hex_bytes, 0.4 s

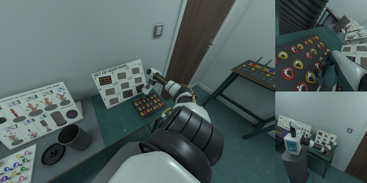R 86 647 518, 0 100 0, -72 0 -70, 7, tips 18 31 106, 18 63 107, 6 44 73, -10 41 65, -21 39 59. Base. Head -48 47. Camera 664, 0 74 68, 100 0 0

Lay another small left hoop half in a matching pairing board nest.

77088F6AD8037E888CEB08008008008008008008007FF812800800800800800800800800800800800
